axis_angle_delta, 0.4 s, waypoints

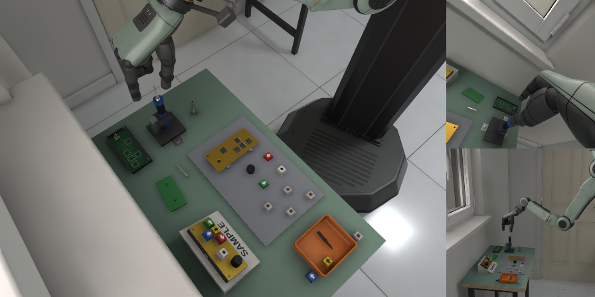R 576 -429 994, 7 -4 -100, 86 -50 8, 24, tips 19 29 152, 20 92 154, 8 53 81, -13 50 72. Camera 859 -97 1492, -41 -25 -88, -50 87 -2

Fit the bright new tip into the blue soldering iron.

position: 0.0 -0.1 0.0; rotation: 0.57 0.19 -0.80 0.1; gripper: 8.2; thumb: 0.0 -4.2 -0.5; index: -0.1 3.3 -0.5; middle: 0.0 0.0 0.9; ring: 0.0 -0.2 0.8
